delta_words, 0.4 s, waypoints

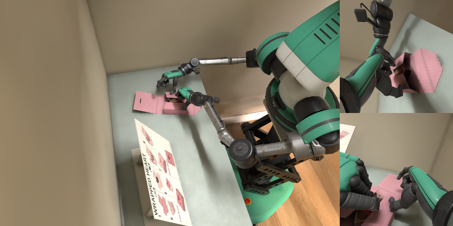R -24 1198 979, -37 71 -60, -86 -50 -6, 41, tips 15 8 117, 15 85 118, 6 44 74, -10 40 66, -21 39 59. L 63 1212 921, -45 89 5, 23 16 -96, 41, tips 14 -8 117, 15 -85 118, 6 -44 75, -10 -40 66, -21 -39 59. Base. Camera 1263, 0 82 57, 100 0 0

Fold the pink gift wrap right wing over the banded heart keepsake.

R right 0 open 1t500499500i500500500m500500500r500500500l500500499 L right 6 down 8 away 4 tipnear 10 cw 11 tipleft 10t501500500i500500500m500500499r499500500l501500501 B500500500
